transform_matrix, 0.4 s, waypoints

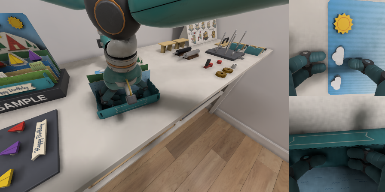R 401 119 2, 22 15 -96, -55 83 0, 36, tips 0 -27 130, 12 25 128, -12 26 130. L 595 246 3, -4 -4 -100, -83 -56 6, 37, tips 0 28 130, 12 -26 130, -12 -26 130. Base. Head 11 43. Camera 189 16 229, 72 14 -68, 19 -98 0
right matrix: -0.802 -0.553 0.225 0.401 -0.534 0.833 0.145 0.119 -0.268 -0.003 -0.964 0.002; gripper: 0.036; thumb: 0.000 -0.027 0.130; index: 0.012 0.025 0.128; middle: -0.012 0.026 0.130
left matrix: 0.562 -0.826 -0.045 0.595 -0.827 -0.560 -0.039 0.246 0.007 0.059 -0.998 0.003; gripper: 0.037; thumb: 0.000 0.028 0.130; index: 0.012 -0.026 0.130; middle: -0.012 -0.026 0.130
base: 0.000 0.000 0.000
head: 0.193 0.748

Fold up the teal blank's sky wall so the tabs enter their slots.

right matrix: -0.800 -0.553 0.233 0.401 -0.535 0.833 0.140 0.116 -0.272 -0.012 -0.962 -0.009; gripper: 0.037; thumb: 0.000 -0.027 0.129; index: 0.012 0.027 0.130; middle: -0.012 0.025 0.130
left matrix: 0.562 -0.826 -0.045 0.587 -0.827 -0.560 -0.039 0.241 0.007 0.059 -0.998 -0.003; thumb: 0.000 0.028 0.129; index: 0.012 -0.026 0.131; middle: -0.012 -0.027 0.130
head: 0.202 0.738
